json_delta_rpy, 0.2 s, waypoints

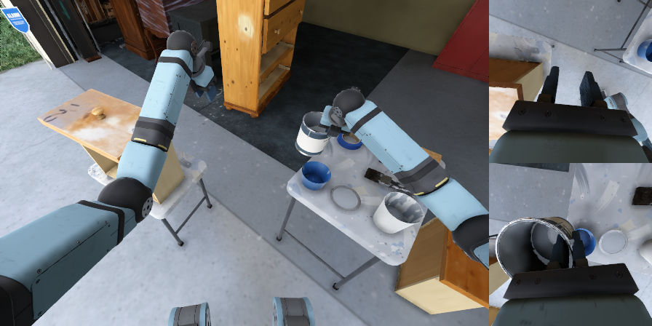R 680 -338 855, 42 -16 -89, -44 -89 -5, 10. L 782 80 951, 29 -21 -93, -58 -82 0, 38. Camera 145 -5 1337, 64 -4 -76, -7 -100 0

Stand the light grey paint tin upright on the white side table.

{"right": {"position": {"x": -0.2, "y": -49.9, "z": 2.0}, "rotation": {"roll": 0.8, "pitch": -0.6, "yaw": -1.4}, "grip": 0.00}, "left": {"position": {"x": 0.1, "y": 0.6, "z": 0.8}, "rotation": {"roll": 0.1, "pitch": 0.1, "yaw": -0.1}}}
